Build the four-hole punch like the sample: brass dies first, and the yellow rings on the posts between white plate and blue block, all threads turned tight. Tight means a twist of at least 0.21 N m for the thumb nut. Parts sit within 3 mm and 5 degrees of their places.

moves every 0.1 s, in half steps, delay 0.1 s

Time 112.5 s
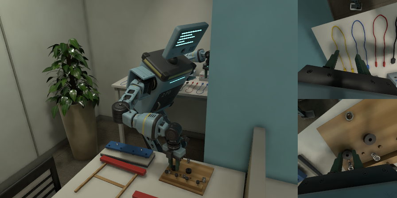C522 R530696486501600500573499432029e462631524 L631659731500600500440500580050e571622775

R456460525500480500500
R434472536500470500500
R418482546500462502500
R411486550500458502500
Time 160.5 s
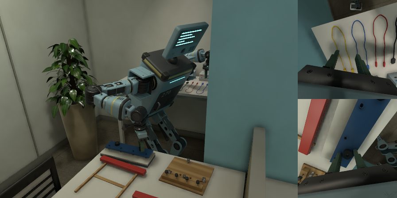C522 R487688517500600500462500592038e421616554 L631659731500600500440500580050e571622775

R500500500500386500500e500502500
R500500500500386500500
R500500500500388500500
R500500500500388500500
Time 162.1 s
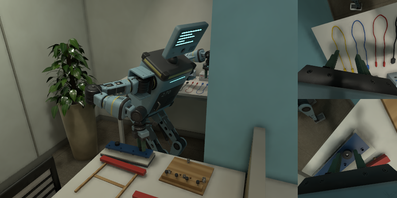C522 R487687517500600500562500422038e421615554 L631659731500600500440500580050e571622775

R500500500500386500500
R500500500500388500500
R500500500500388500500e500502500
R500500500500388500500
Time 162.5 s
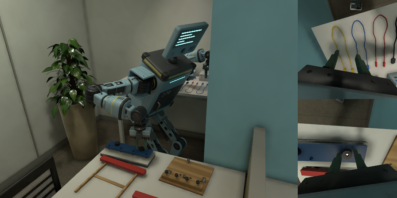C522 R487688518500600500600500496038e421614554 L631659731500600500440500580050e571622775

R500500500500388500500
R500500500498390500479
R500500500498454500500e502504500
R500500500500546500500
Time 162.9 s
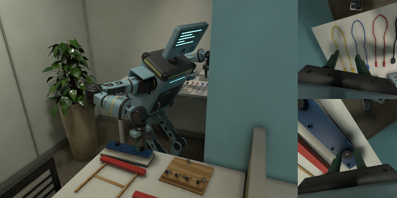C522 R487688517500600500569500572034e421614554 L631659731500600500440500580050e571622775

R500500500500600500500
R500500500500612500500
R500500500502612500500e498506500
R500500500502614500500
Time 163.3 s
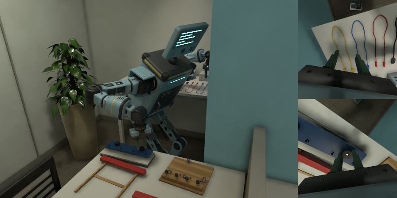C522 R487688517500600500597500524029e421614554 L631659731500600500440500580050e571622775

R500500500500614500500
R500500500500612500500
R500500500500612500500e500504500
R502500500500612500500
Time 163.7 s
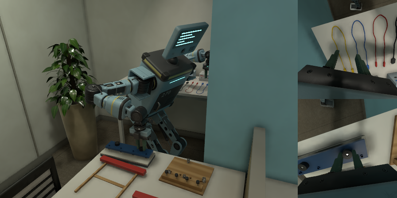C522 R487688517500600500582500442029e421615553 L631659731500600500440500580050e571622775

R502500500500612498500
R502500500500614498500
R502500500500614500500e498504500
R502500500500612500500
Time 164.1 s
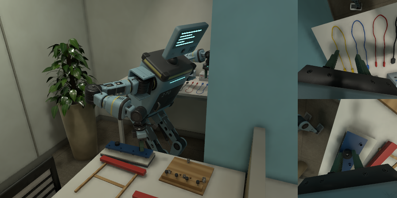C522 R487688518500600500510500400029e421615554 L631659731500600500440500580050e571622775

R502500500500612498500
R501500498500612500500
R501500498500614500500e498506500
R501500498498614500500
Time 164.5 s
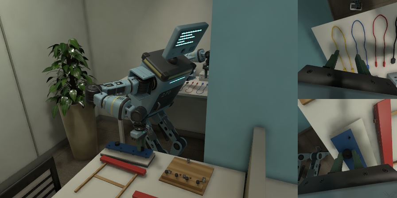C522 R487688518500600500432500427029e421615553 L631659731500600500440500580050e571622775

R501500498498612500500
R501500498498612500500
R501500498498614500500e498504500
R501500498498614500500
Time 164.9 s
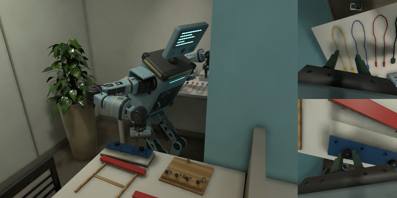C522 R487688518500600501400500504029e421615554 L631659731500600500440500580050e571622775

R500500498500612500500
R500500498500612500500
R500500498500612500500e500504500
R500500498500614500500
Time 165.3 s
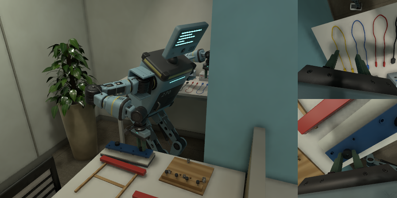C522 R487688518500600500437500578029e421615554 L631659731500600500440500580050e571622775

R500500498500614500500
R500500498500570500510
R500500498500480500500e500504500
R500502500500412500500
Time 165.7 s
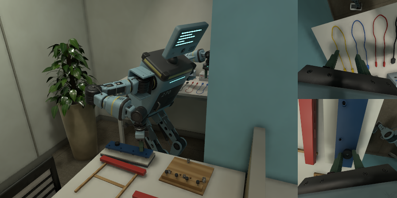C522 R487688517500600500505500600037e421616554 L631659731500600500440500580050e571622775

R500502502500390500500
R500500502500388500500
R500500500500388500500e500504500
R500500500500386500500
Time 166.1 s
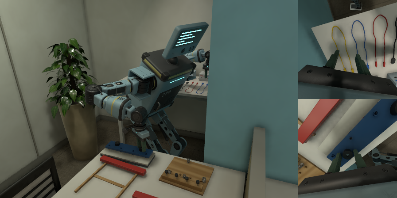C522 R487688518500600500445500584039e421615553 L631659731500600500440500580050e571622775

R500500500500386500500
R498500500500388500500
R500500500500388500500e500502500
R500500500500388500500
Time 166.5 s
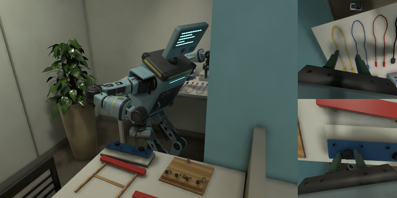C522 R487688517500600500400500502039e421615553 L631659731500600500440500580050e571622775

R500500500500388500500
R500500500500388500500
R500500500500386500500e500504500
R500500500500386500500
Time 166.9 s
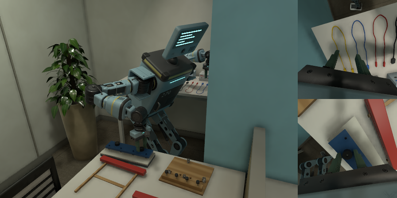C522 R487688518500600500425500434039e421615553 L631659731500600500440500580050e571622775

R500500500500388498500
R500500500500388500500
R500500500500388500500e500502500
R500500500500388500500
